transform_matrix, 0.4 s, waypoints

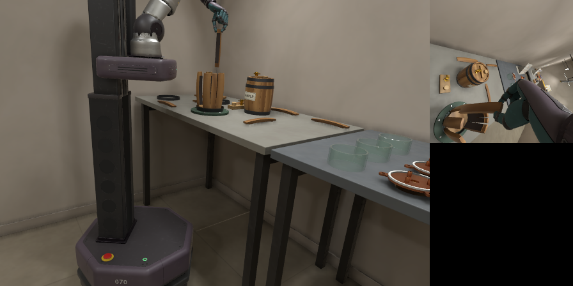R 328 398 1214, -7 -33 -94, 97 -26 2, 8, tips 15 31 124, 15 63 125, 6 45 63, -10 43 56, -22 42 51. Base. Camera 331 -1135 1073, 1 96 -29, 100 1 6
matrix: 0.253 0.965 -0.067 0.328 0.907 -0.261 -0.330 0.398 -0.336 0.023 -0.942 1.214; gripper: 0.008; thumb: 0.015 0.031 0.124; index: 0.015 0.063 0.125; middle: 0.006 0.045 0.063; ring: -0.010 0.043 0.056; little: -0.022 0.042 0.051
base: 0.000 0.000 0.000

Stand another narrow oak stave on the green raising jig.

matrix: 0.254 0.965 -0.068 0.332 0.907 -0.262 -0.330 0.403 -0.336 0.022 -0.942 1.049; gripper: 0.000; thumb: 0.017 0.052 0.117; index: 0.019 0.040 0.116; little: -0.021 0.041 0.051
